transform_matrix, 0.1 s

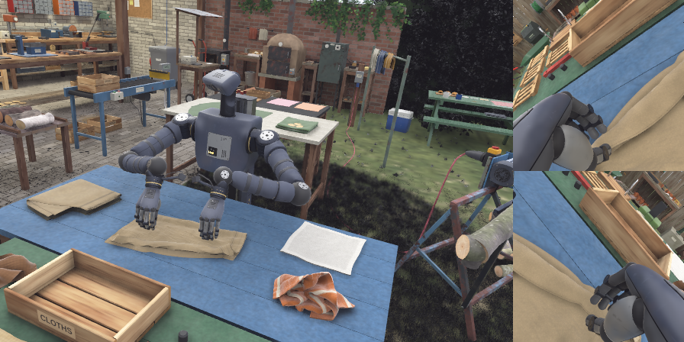R 610 0 872, 3 1 -100, 94 35 3, 14, tips 15 32 124, 21 61 125, 4 62 125, -12 62 122, -28 64 109. L 561 202 870, 4 1 -100, -99 -15 -4, 14, tips 15 -32 124, 21 -61 125, 4 -61 125, -12 -62 122, -28 -64 109. Base. Camera 1603 787 1621, -86 -34 -38, -40 91 9
right matrix: -0.346 0.938 0.032 0.610 0.938 0.346 0.011 0.000 -0.001 0.034 -0.999 0.872; gripper: 0.014; thumb: 0.015 0.032 0.124; index: 0.021 0.061 0.125; middle: 0.004 0.062 0.125; ring: -0.012 0.062 0.122; little: -0.028 0.064 0.109
left matrix: 0.146 -0.989 0.036 0.561 -0.989 -0.146 0.008 0.202 -0.003 -0.037 -0.999 0.870; gripper: 0.014; thumb: 0.015 -0.032 0.124; index: 0.021 -0.061 0.125; middle: 0.004 -0.061 0.125; ring: -0.012 -0.062 0.122; little: -0.028 -0.064 0.109
base: 0.000 0.000 0.000

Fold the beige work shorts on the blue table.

right matrix: -0.379 0.925 0.032 0.601 0.926 0.378 0.012 0.031 -0.001 0.034 -0.999 0.867; ring: -0.012 0.061 0.122
left matrix: 0.111 -0.993 0.036 0.554 -0.994 -0.111 0.007 0.228 -0.003 -0.037 -0.999 0.867; ring: -0.012 -0.062 0.121; little: -0.028 -0.063 0.109
